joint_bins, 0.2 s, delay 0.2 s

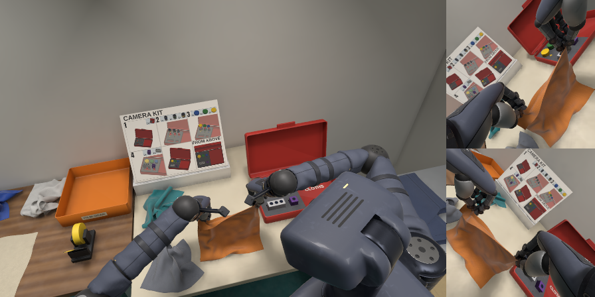R joints 90 33 -83 124 58 -91 81, 473 -50 191, 0 0 -100, 99 14 0, 0, tips 13 44 123, 22 50 126, 2 48 126, -13 47 122, -27 49 110. L joints 78 50 -73 119 64 -71 39, 508 124 165, 0 0 -100, -86 51 0, 0, tips 12 -51 120, 23 -53 125, 3 -58 126, -12 -50 122, -27 -52 109. Torso joints 648. Base. Camera -77 249 977, 72 -26 -64, -39 -92 -7

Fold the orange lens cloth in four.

124 129 124 119 122 136 122 0 128 128 128 128 128 128 128 128 128 128 128 128 128 128 128 123 122 127 117 124 133 123 1 128 128 128 128 128 128 128 128 128 128 128 128 128 128 128 129 128 128 128
